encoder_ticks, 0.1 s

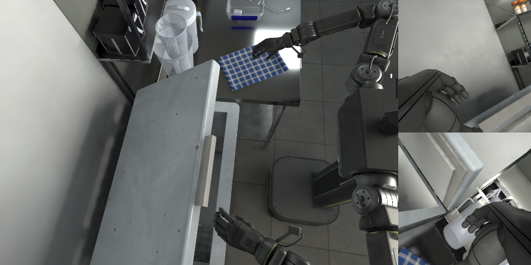R joints 81 114 -88 132 -108 20 -172, 416 -399 1096, 47 -1 -88, 84 33 44, 60, tips 13 3 105, 18 75 106, 3 76 105, -10 76 102, -23 77 91. L joints 23 101 0 115 115 -32 16, 490 312 1317, 45 -48 -76, -82 11 -56, 46, tips 12 -10 105, 18 -68 105, 3 -69 105, -10 -69 102, -23 -71 92. Torso joints 775. Camera 494 359 2041, 15 -36 -92, -98 -14 -10
2967,3347,1044,3551,816,2272,89,60,13,3,105,18,75,106,3,76,105,-10,76,102,-23,77,91,2313,3199,2045,3353,3351,1684,2236,46,12,-10,105,18,-68,105,3,-69,105,-10,-69,102,-23,-71,92,775

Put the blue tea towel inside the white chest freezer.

2507,3415,1326,3516,929,2038,60,61,13,3,105,18,76,106,3,76,105,-10,77,102,-23,78,91,2321,3178,2032,3354,3342,1696,2226,47,12,-10,105,18,-69,105,3,-69,105,-10,-69,102,-23,-70,92,774
